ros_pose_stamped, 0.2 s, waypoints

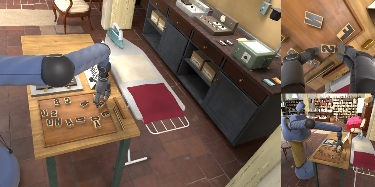R 846 -175 915, 0 0 -100, 70 72 0, 56, tips 0 -40 176, 15 39 178, -15 39 178. Base. Camera 506 -1172 1917, 40 65 -64, 91 -38 18
pose: {position: {x: 0.8462, y: -0.1750, z: 0.9152}, orientation: {x: 0.375, y: 0.927, z: 0.001, w: 0.001}}
gripper: {position: 0.0562}
thumb: {thumb_x: 0.0000, thumb_y: -0.0401, thumb_z: 0.1765}
index: {index_x: 0.0152, index_y: 0.0385, index_z: 0.1782}
middle: {middle_x: -0.0152, middle_y: 0.0387, middle_z: 0.1781}
base: {forward: 0.0000, left: 0.0000, turn_left: 0.000}

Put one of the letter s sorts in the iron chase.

pose: {position: {x: 0.8471, y: -0.1752, z: 0.9008}, orientation: {x: 0.375, y: 0.927, z: 0.002, w: 0.001}}
gripper: {position: 0.0571}
thumb: {thumb_x: 0.0000, thumb_y: -0.0407, thumb_z: 0.1765}
index: {index_x: 0.0152, index_y: 0.0383, index_z: 0.1782}
middle: {middle_x: -0.0152, middle_y: 0.0393, middle_z: 0.1781}
